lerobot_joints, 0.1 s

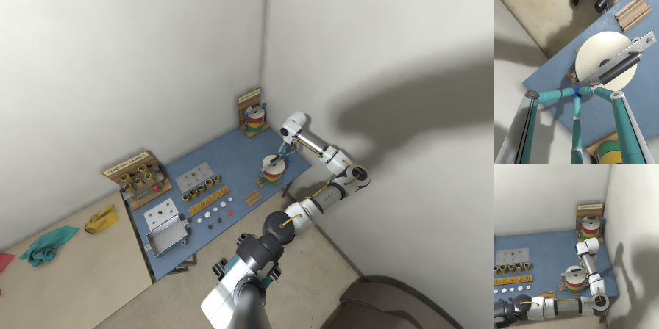R joints 92 110 -88 110 90 -93 -12, 281 -674 210, 1 0 -100, 98 22 0, 12, tips 0 -13 199, 11 5 199, -10 6 199. Torso joints 393. Base. Head -46 59. Camera 33 -56 1103, 36 -37 -86, -72 -69 0
{"j1.pos": 92.2, "j2.pos": 109.9, "j3.pos": -87.7, "j4.pos": 110.5, "j5.pos": 90.5, "j6.pos": -93.0, "j7.pos": -12.2, "grip.pos": 7, "thumb_x.pos": 0.0, "thumb_y.pos": -13.1, "thumb_z.pos": 199.2, "index_x.pos": 10.9, "index_y.pos": 5.0, "index_z.pos": 199.3, "middle_x.pos": -9.7, "middle_y.pos": 6.3, "middle_z.pos": 199.3, "t1.pos": 393.3, "forward.pos": 0.0, "left.pos": 0.0, "turn_left.pos": 0.0, "pan.pos": -46.4, "tilt.pos": 59.0}

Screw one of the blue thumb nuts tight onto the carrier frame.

{"j1.pos": 91.9, "j2.pos": 109.6, "j3.pos": -88.4, "j4.pos": 109.8, "j5.pos": 90.6, "j6.pos": -92.5, "j7.pos": 22.9, "grip.pos": 9, "thumb_x.pos": 0.0, "thumb_y.pos": -13.1, "thumb_z.pos": 199.3, "index_x.pos": 10.1, "index_y.pos": 10.1, "index_z.pos": 201.3, "middle_x.pos": -13.7, "middle_y.pos": 5.5, "middle_z.pos": 201.3, "t1.pos": 392.9, "forward.pos": 0.0, "left.pos": 0.0, "turn_left.pos": 0.0, "pan.pos": -46.3, "tilt.pos": 59.0}
